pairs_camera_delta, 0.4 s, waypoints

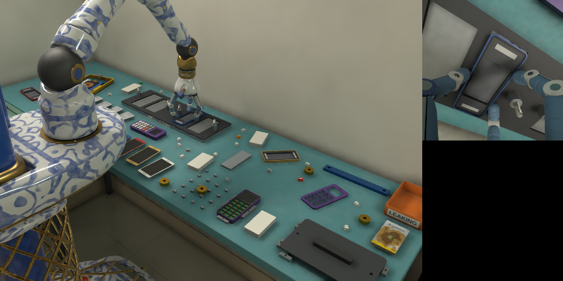R -89 -98 1502, -3 86 51, -76 -35 55, 66, tips 0 -44 147, 33 21 146, -33 21 146. Base. Camera 1516, 2 -86 -51

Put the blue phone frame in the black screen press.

position x=+0 y=+0 z=+0 grip=+11 thumb thumb_x=+0 thumb_y=-3 thumb_z=+0 index index_x=+8 index_y=+2 index_z=+0 middle middle_x=-7 middle_y=+2 middle_z=+1 | base forward=+0 left=+0 turn_left=+0.0
